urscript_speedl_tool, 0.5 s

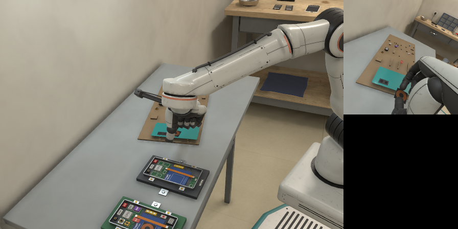R -28 645 817, -21 98 8, 35 0 94, 10, tips 24 43 154, 25 87 157, 9 62 97, -14 58 86, -31 57 78. Base. Camera 706, -3 57 82, 100 5 0

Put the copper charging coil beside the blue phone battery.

speedl(in_tool([-0.089, -0.212, 0.005, -0.03, -0.17, 0.11]), a=5)
rq_move(244)
set_thumb([0.000, 0.000, 0.000])
set_index([0.000, 0.000, 0.000])
set_middle([0.000, 0.000, 0.000])
set_ring([0.000, 0.000, 0.000])
set_little([0.000, 0.000, 0.000])
set_base([0.000, 0.000, 0.000])
